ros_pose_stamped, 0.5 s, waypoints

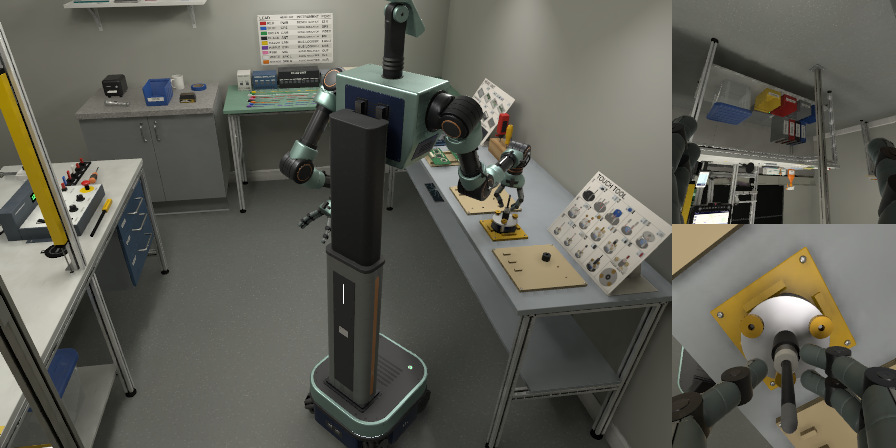R 547 -246 974, -1 -1 -100, 36 -93 1, 25, tips 0 -21 146, 12 20 147, -12 20 147. L -27 299 881, -76 10 -65, -14 -99 0, 126, tips 0 75 145, 12 -74 147, -12 -74 147. Base. Camera -1155 -889 1964, 61 58 -54, 68 -73 -1
right_pose: {position: {x: 0.5466, y: -0.2458, z: 0.9737}, orientation: {x: 0.983, y: 0.181, z: -0.006, w: 0.004}}
right_gripper: {position: 0.0246}
right_thumb: {thumb_x: 0.0000, thumb_y: -0.0214, thumb_z: 0.1456}
right_index: {index_x: 0.0115, index_y: 0.0202, index_z: 0.1466}
right_middle: {middle_x: -0.0115, middle_y: 0.0204, middle_z: 0.1468}
left_pose: {position: {x: -0.0270, y: 0.2988, z: 0.8814}, orientation: {x: -0.905, y: 0.064, z: 0.420, w: 0.028}}
left_gripper: {position: 0.1261}
left_thumb: {thumb_x: 0.0000, thumb_y: 0.0751, thumb_z: 0.1455}
left_index: {index_x: 0.0115, index_y: -0.0741, index_z: 0.1465}
left_middle: {middle_x: -0.0115, middle_y: -0.0741, middle_z: 0.1465}
base: {forward: 0.0000, left: 0.0000, turn_left: 0.000}

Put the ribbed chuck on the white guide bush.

right_pose: {position: {x: 0.5432, y: -0.2523, z: 1.0374}, orientation: {x: 0.981, y: 0.196, z: -0.007, w: 0.002}}
right_gripper: {position: 0.0406}
right_thumb: {thumb_x: 0.0000, thumb_y: -0.0294, thumb_z: 0.1456}
right_index: {index_x: 0.0115, index_y: 0.0282, index_z: 0.1466}
right_middle: {middle_x: -0.0115, middle_y: 0.0285, middle_z: 0.1468}
left_pose: {position: {x: -0.0269, y: 0.2990, z: 0.8814}, orientation: {x: -0.905, y: 0.064, z: 0.420, w: 0.028}}
base: {forward: 0.0001, left: 0.0000, turn_left: 0.000}
